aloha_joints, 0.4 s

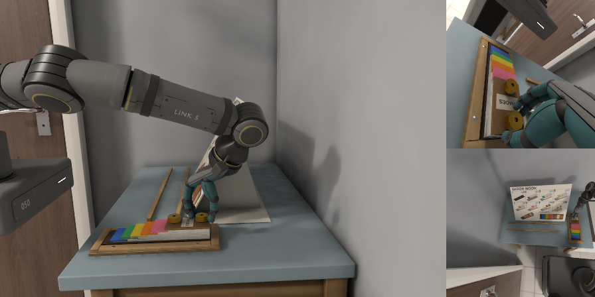R joints 31 80 56 52 -31 95 -133, 507 -14 834, 1 0 -100, -79 61 -1, 33, tips 12 17 104, 20 62 105, 6 62 106. Torso joints 558. Base. Camera 533 -649 1101, 3 98 -20, 100 -4 -3
[0.534, 1.392, 0.974, 0.904, -0.549, 1.664, -2.322, 0.41, 0.012, 0.017, 0.104, 0.020, 0.062, 0.105, 0.006, 0.062, 0.106, 0.558, 0.000, 0.000, 0.000]

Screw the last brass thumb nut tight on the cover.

[0.451, 1.412, 0.953, 0.818, -0.603, 1.765, -2.467, 0.41, 0.012, 0.017, 0.104, 0.020, 0.062, 0.105, 0.006, 0.063, 0.106, 0.558, 0.000, 0.000, 0.000]
